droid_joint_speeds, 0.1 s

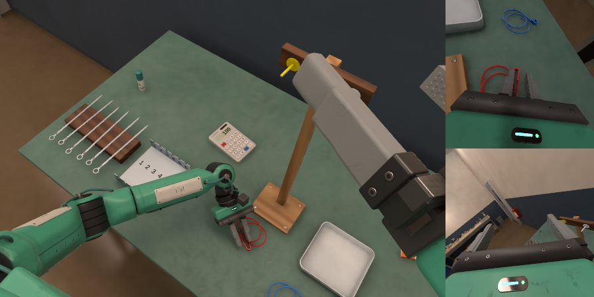R joints 106 38 -25 126 -96 79 70, 354 -96 907, 61 79 -7, 72 -59 -37, 110. L joints 32 17 -50 67 -94 82 -97, 510 28 32, -41 -64 -65, -84 54 0, 22. Torso joints 771. Camera 169 -83 1070, 47 26 -84, 51 -86 2

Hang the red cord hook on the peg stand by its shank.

[0.00, 0.00, 0.00, 0.00, 0.00, 0.00, 0.00, 0.00, 0.00, 0.00, -0.01, 0.01, 0.00, 0.00, 0.02, 0.87, 0.000]
